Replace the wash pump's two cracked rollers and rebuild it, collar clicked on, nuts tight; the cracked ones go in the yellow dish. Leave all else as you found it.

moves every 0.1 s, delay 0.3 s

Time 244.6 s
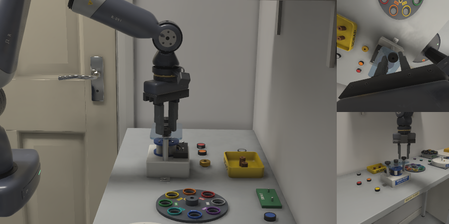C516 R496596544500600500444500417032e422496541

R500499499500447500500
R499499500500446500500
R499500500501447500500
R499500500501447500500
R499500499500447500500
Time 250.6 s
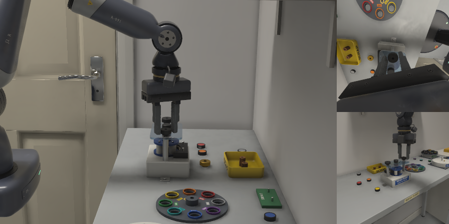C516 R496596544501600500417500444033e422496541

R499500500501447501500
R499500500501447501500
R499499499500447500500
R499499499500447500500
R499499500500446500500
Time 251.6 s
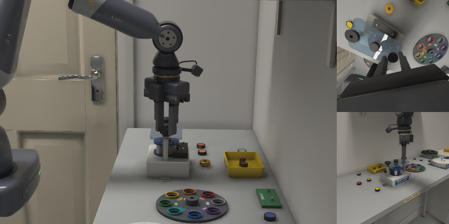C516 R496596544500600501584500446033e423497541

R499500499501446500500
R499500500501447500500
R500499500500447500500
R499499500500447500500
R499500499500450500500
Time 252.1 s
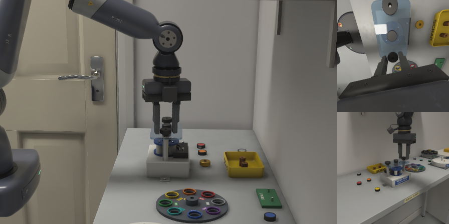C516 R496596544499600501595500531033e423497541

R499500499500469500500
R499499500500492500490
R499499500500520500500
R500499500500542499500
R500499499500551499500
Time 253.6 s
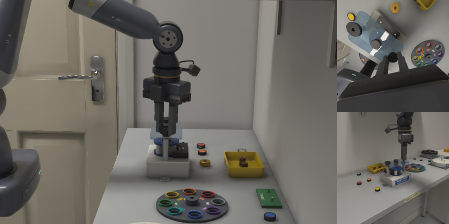C516 R496596544500600501569501428026e423497541

R500499499499553499500
R500499499499554499500
R499499499499553500500
R499499499500553500500
R500499499499553500500
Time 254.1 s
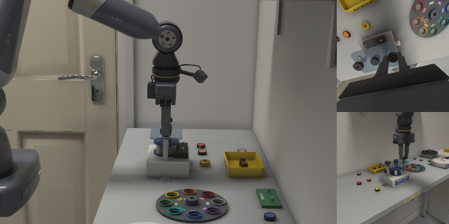C516 R496596544500600500477500403026e422496541

R500499499499553500500
R500499500499554500500
R500500500500554500500
R500500500500553500500
R500500499499553500500
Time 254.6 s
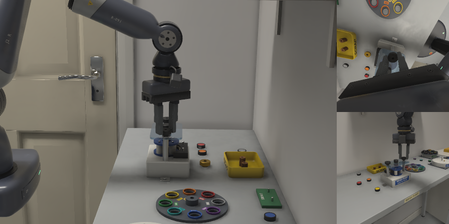C516 R496596544500600500406500466026e423497541

R500499499499554500500
R500499499499553499500
R500500500500554499500
R500500500500553499500
R500500500499549500500
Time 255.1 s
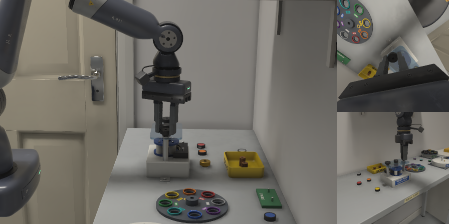C516 R496596544500600500420500560026e423497541

R500499499499532500500
hold
hold
hold
R500499499500478499510
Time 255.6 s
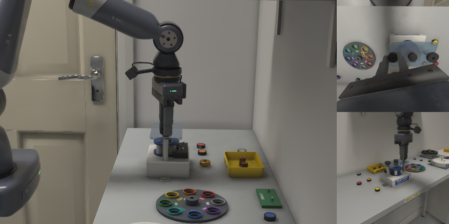C516 R496596544499600500475500597026e423497541

R500499499500456499506
R499500500500447500500
R499500500500446500500
R499500500500447500500
R499499499500447500500
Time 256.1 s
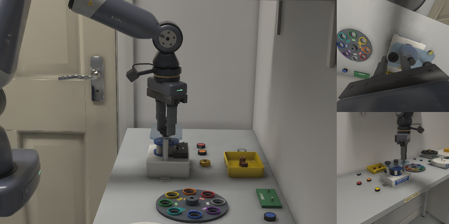C516 R496596543500600500438500578032e423497541

R499499500501447500500
R499500500501447500500
R500500499500446500500
R500499499500446500500
R499499500500447500500
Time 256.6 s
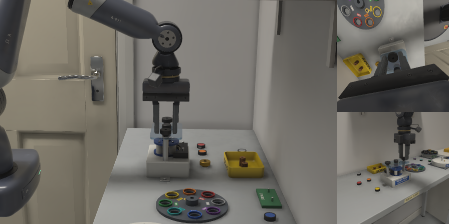C516 R496596544500600500400500492032e422496541

R499499500500447500500
R499500500500447500500
R500500499500447501500
R499500499501447501500
R499499500501447500500
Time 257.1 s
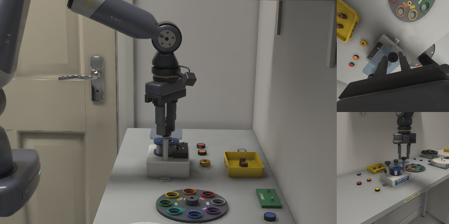C516 R496596544501600500453500412032e422496541

R499499500500446500500
R500499500500447500500
R500500499501447500500
R499500499501447500500
R499500499500446500500
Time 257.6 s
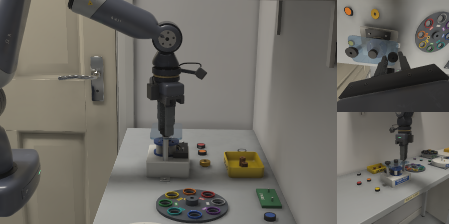C516 R496596544500600500557500418032e423497541

R499499500500447500500
R499499500500447500500
R499499500500447500500
R499500499501447500500
R499500499501447500500
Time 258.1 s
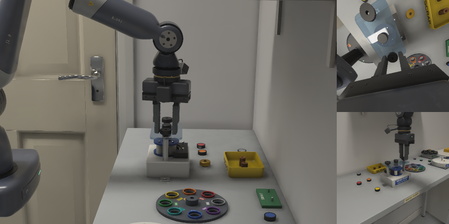C516 R496596544500600500600500492032e423497541

R499500499500446500500
R499499500500450500500
R499499500500468500500
R500499500500492500491
R500500499500520500500
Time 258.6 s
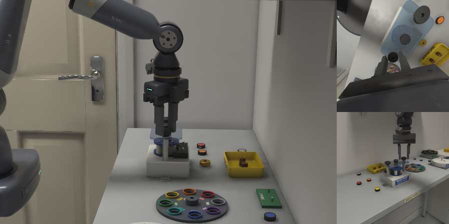C516 R496596544499600500555501584032e423497541

R499500499500542500500
R499500500500552499500
R499500500500554499500
R499500500500554500500
R499500500500553500500
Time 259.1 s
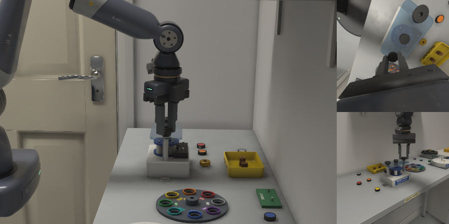C516 R496596544500600500584500555027e423497541

R499500500500553500500
R500500500500554500500
R500500500500553500500
R500500500500553500500
R500500500500553500500
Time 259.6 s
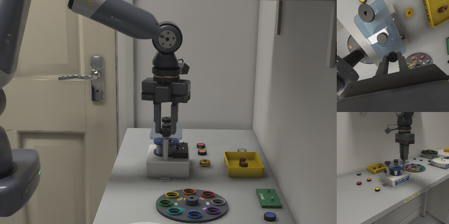C516 R496596544500600500595500469027e423496541

R500500500499554500500
R500500500499554500500
R500500500500553500500
R500500500500553499500
R500500499500553499500
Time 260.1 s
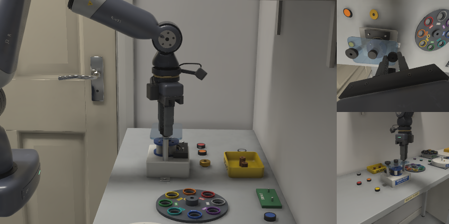C516 R496596544500600500516500401027e423497541

R500500499500553500500
R500500499500553500500
R500500499499554500500
R500500499499553500500
R500500499499553500500
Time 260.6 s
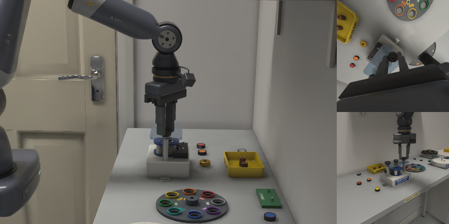C516 R496596544500600500427500432027e423496541

R500500499499553500500
R500500499499553500500
R500500499499554500500
R499500499499554500500
R499500499500553499500
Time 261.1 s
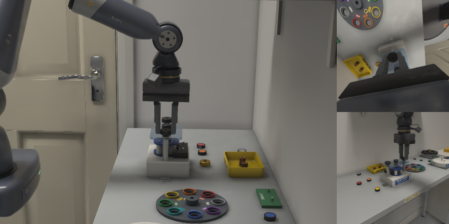C516 R496596544500600500403500524027e423497541

R499500499500554499500
R499500499499549500500
R499500499499531500500
R499500499499511500500
R499499499500502500500
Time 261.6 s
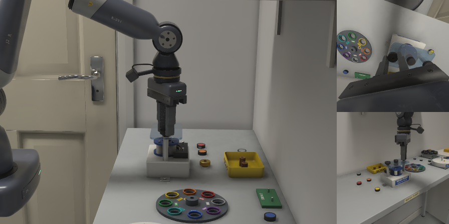C516 R496597544500600500457500590027e423497541

hold
hold
R499499499500478500510
R499499499500456500506
R499500500500446500500
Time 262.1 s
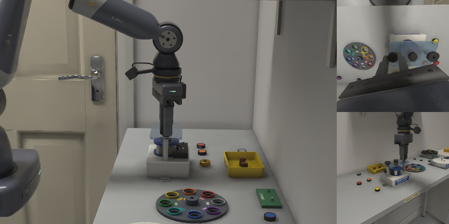C516 R496597544500600500475500597027e423497541

R500500500501447500500
R500499500501447500500
R499499499500447500500
R499500500500447500500
R500500500500446500500
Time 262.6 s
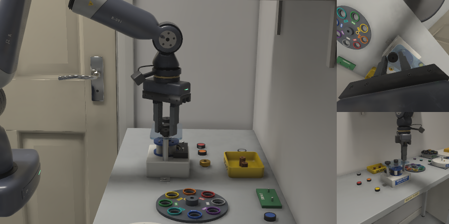C516 R496597544500600500408500539033e423497541

R500499499501447500500
R499499499501447500500
R499499499500446500500
R499500500500447500500
R499500500500447500500
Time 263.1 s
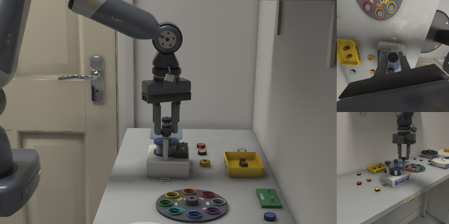C516 R496596544500600500412500453033e423497541

R500499500500447500500
R500499500501447500500
R499500499501447501500
R499500499500446500500
R499499500500446500500
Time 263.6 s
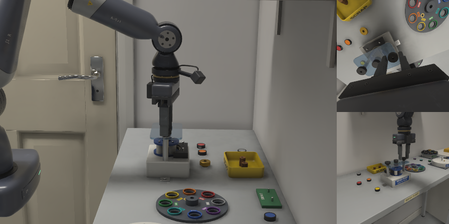C516 R496596544501600500500500400033e423496541

R499499500500447500500
R500500499500447500500
R499500499501446500500
R499499500501447500500
R499499500500447500500
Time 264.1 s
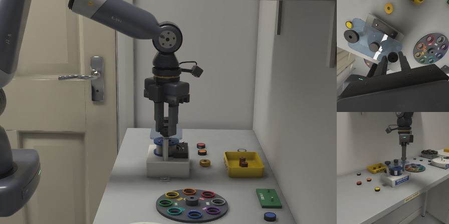C516 R496597544500600500578500437033e423497541

R499499500500447500500
R499500499500446500500
R499500499501447500500
R499500499501447500500
R500499499500451500500
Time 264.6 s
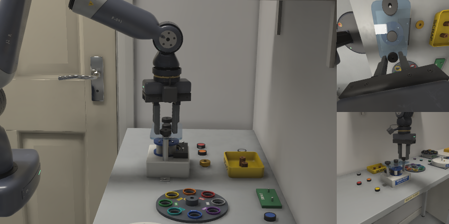C516 R496596544500600500592500540033e423497541

R500499500500468500500
R499499500500492500485
R499500500500521500500
R499500500500543500500
R499500500500552500500
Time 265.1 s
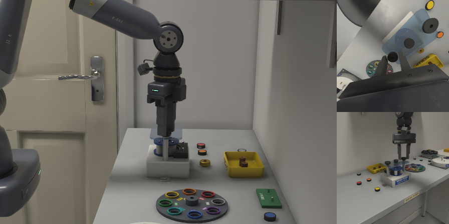C516 R496596544499600500546500589033e423497541

R499500500500553500500
R499500500499553500500
R499500500499553500500
R500500500499553500500
R500500500500554500500
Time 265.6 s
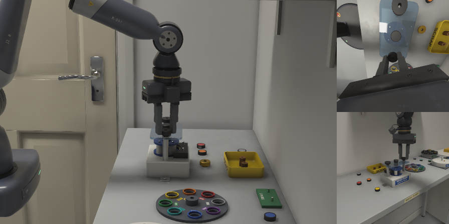C516 R496596544499600500598500518026e423497541

R500500500500553499500
R500500500500554499500
R500500500499554500500
R500500500499552500500
R500500500499553499500
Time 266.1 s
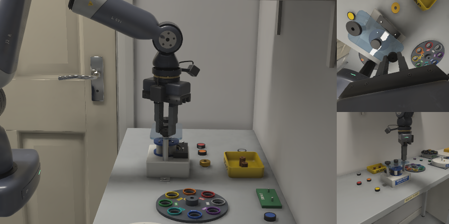C516 R496597544500600501569501427026e423497541

R500500500499553499500
R500500499499554500500
R500500499500553500500
R500500499499553500500
R500500499499554500500
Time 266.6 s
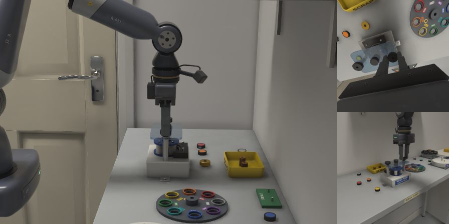C516 R496597544500600500488500401026e423497541

R500500499499554500500
R500500499499553500500
R500500499499554500500
R500500499499554500500
R500500499499553500500
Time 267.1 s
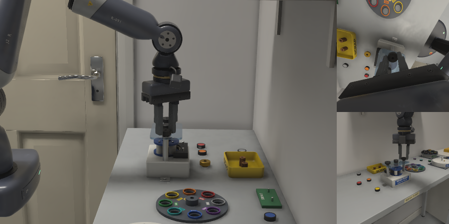C516 R496597544500600500410500456026e423497541

R500500499499554500500
R499500499499553500500
R500500499500496500500
hold
hold
